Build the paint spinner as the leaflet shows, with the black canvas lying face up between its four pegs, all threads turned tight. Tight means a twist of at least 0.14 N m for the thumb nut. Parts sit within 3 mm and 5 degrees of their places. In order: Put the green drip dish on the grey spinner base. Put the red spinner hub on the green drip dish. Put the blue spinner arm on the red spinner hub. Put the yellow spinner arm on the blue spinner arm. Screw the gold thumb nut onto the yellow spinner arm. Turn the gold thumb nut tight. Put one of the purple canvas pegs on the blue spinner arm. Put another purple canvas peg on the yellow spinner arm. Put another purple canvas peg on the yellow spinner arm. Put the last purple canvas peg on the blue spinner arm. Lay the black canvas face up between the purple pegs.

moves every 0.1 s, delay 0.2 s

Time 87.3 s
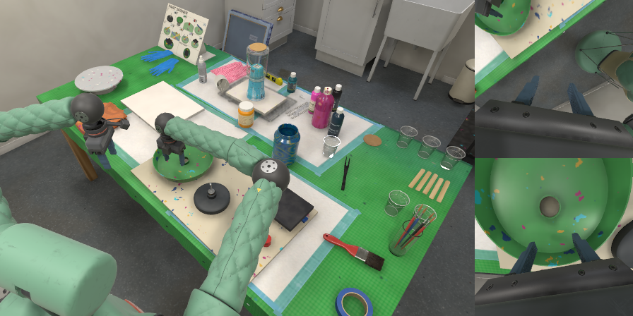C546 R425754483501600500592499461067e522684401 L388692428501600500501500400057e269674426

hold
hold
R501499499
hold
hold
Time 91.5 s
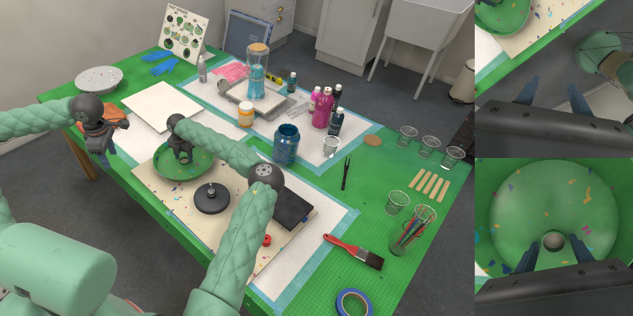C546 R433764496500600501592500461060e519691404 L388692428501600500501500400057e269674426

hold
R500498499500500500476
hold
hold
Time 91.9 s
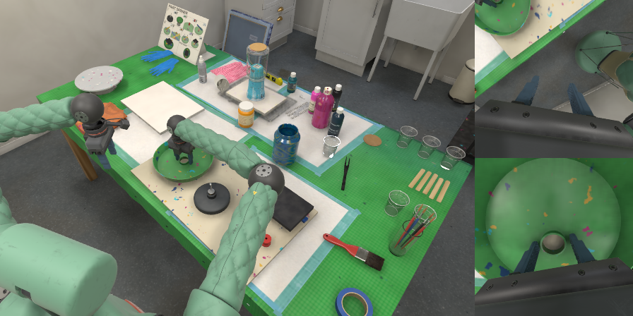C546 R433765496500600501592500461060e519692404 L388692428501600500501500400057e269674426

hold
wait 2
R500492499
R500484499
R501469498
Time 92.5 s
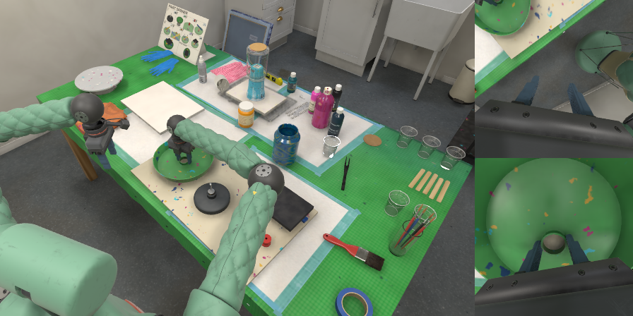C546 R433765496500600500592500461048e519692404 L388692428501600500501500400057e269674426

R502457496500500501500e498484499
R507451489e505478495
R514454479
R522463468
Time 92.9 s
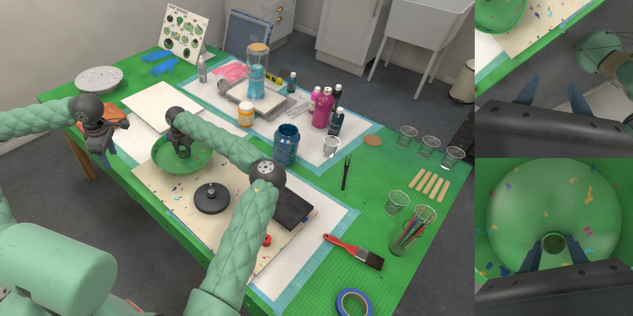C546 R434748494500600500592500461048e521683401 L388692428501600500501500400057e269674426

R527473460
R530478456e537490477
R530479455e536488475
R530478453499500500500e536489473
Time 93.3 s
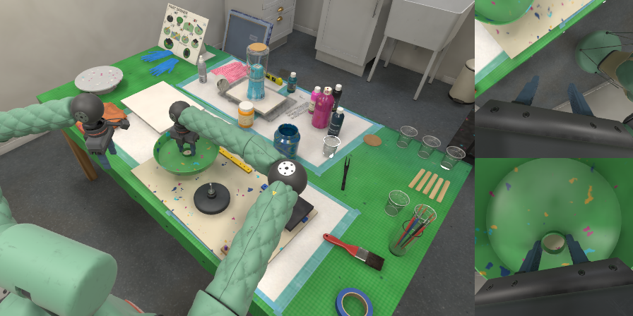C546 R443737481500600501592501461048e533677394 L388692428501600500501500400057e269674426

R530480454
R530480455
R529481456
R525484461e526496474
